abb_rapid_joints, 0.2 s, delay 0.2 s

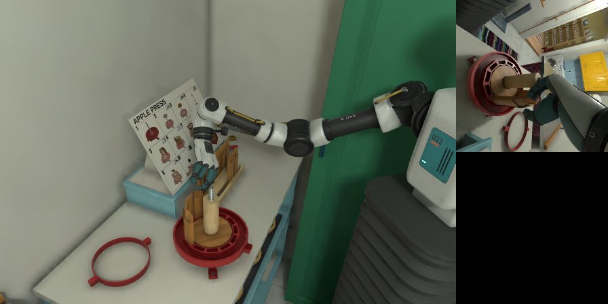R joints 49 30 63 70 -106 -117, 587 -362 1048, 48 17 -86, -33 94 0, 26, tips 15 26 124, 23 67 125, 6 67 125, -9 40 66, -21 39 60. Torso joints 453. Base. Camera 756 479 1727, -25 -80 -55, -96 28 3
MoveAbsJ [48.6,29.8,62.9,69.5,-105.8,-116.8], vmax, fine, tool0;
g_MoveTo 26.2;
Set_thumb [14.9,26.0,124.4];
Set_index [23.3,66.9,125.3];
Set_middle [6.2,67.5,125.3];
Set_ring [-9.4,40.0,65.6];
Set_little [-20.9,38.9,59.7];
Set_torso [452.5];
Set_base [0.0,0.0,0.0];

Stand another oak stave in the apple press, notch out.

MoveAbsJ [33.9,34.7,88.4,66.3,-88.1,-84.1], vmax, fine, tool0;
g_MoveTo 26.1;
Set_thumb [14.9,26.1,124.4];
Set_index [23.3,66.8,125.3];
Set_middle [6.2,68.2,125.3];
Set_little [-20.7,39.0,59.7];
Set_base [-0.1,0.0,0.0];
